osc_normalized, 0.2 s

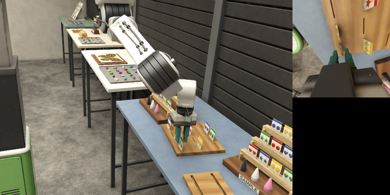R 586 -144 63, 0 1 -100, 99 -16 0, 24. Base. Camera 50 -1043 671, 35 86 -38, 93 -36 5

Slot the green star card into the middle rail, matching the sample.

[-0.005, 0.002, -0.003, -0.013, 0.003, 0.001, 1.00, 0.000, 0.000, 0.000]
